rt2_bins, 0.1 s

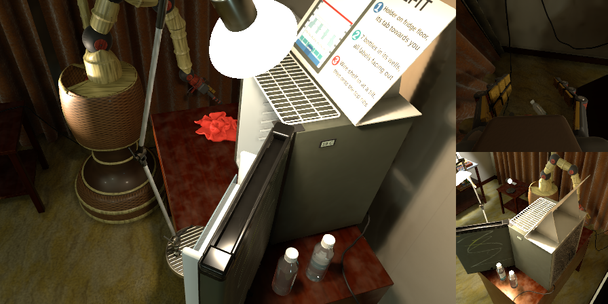R 608 177 529, 63 20 -75, 30 -95 0, 101. Base. Camera 277 -1572 1780, 17 70 -69, 98 -19 5

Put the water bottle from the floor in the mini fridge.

0 128 128 122 128 128 128 61 128 128 128
